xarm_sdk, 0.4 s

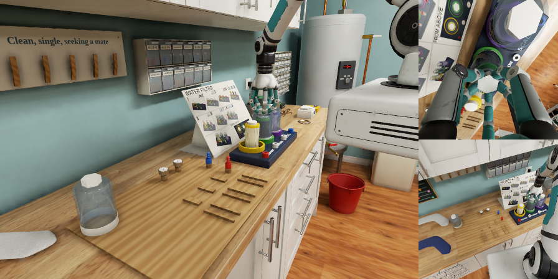R 587 -275 173, 0 0 -100, -95 30 0, 33, tips 0 -26 146, 23 -8 145, 14 18 146, -14 20 146, -27 -7 146. Base. Camera 20 645 416, 66 -68 -33, -72 -69 -3
arm.set_servo_cartesian([587.1, -275.2, 173.0, 179.9, 0.0, -107.5])
arm.set_gripper_position(176)
arm.move_thumb(0.0, -25.7, 145.6)
arm.move_index(22.6, -7.8, 145.3)
arm.move_middle(13.8, 18.5, 145.7)
arm.move_ring(-13.6, 20.2, 145.6)
arm.move_little(-26.5, -7.1, 146.0)
base.move(0.0, 0.0, 0.0)

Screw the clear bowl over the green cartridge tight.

arm.set_servo_cartesian([588.9, -275.0, 176.7, 180.0, -0.1, -107.3])
arm.set_gripper_position(167)
arm.move_thumb(0.0, -26.8, 145.6)
arm.move_index(22.7, -8.6, 145.3)
arm.move_middle(14.1, 18.3, 145.8)
arm.move_ring(-13.5, 20.8, 145.7)
arm.move_little(-26.7, -7.2, 146.2)
base.move(0.1, 0.0, 0.0)
